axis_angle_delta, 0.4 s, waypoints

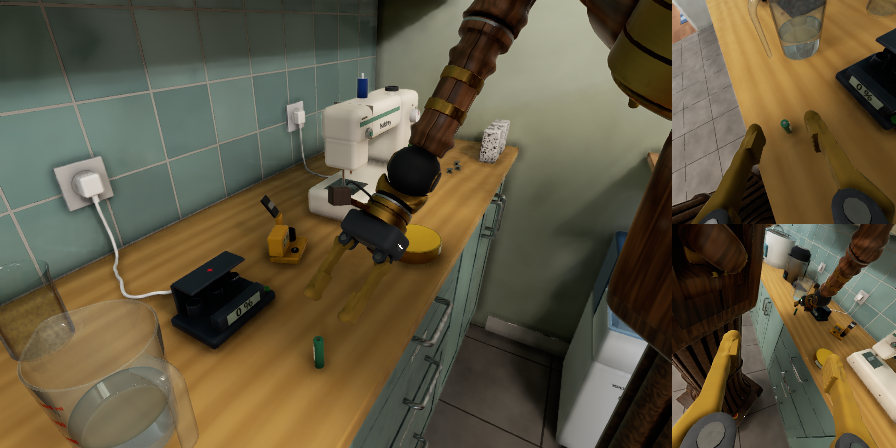R 347 -87 310, -36 85 -38, 92 40 3, 100. L 238 439 97, -44 61 -66, 81 59 0, 50. Camera -139 477 416, 87 -10 -48, -12 -99 -1

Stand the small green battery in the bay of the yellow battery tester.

right rotation: -0.65 -0.45 -0.61 0.1
left position: -0.2 -0.2 -0.7; rotation: 0.49 0.02 0.87 0.2
